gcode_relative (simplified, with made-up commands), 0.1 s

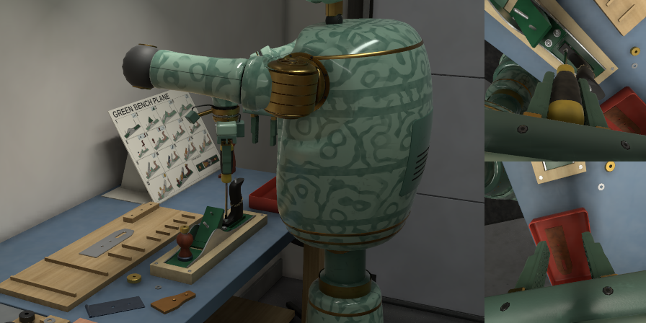R 338 -208 1092, 1 1 -100, 100 -1 1, 42. L 349 -6 1073, -1 -1 -100, 50 -87 0, 29. Base. Camera -441 1504 1616, 42 -86 -30, -90 -44 0

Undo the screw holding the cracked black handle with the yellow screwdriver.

T2 G91 G1 X-0.2 Y0.0 Z1.0 A0.2 B-0.2 C0.4 S18.9
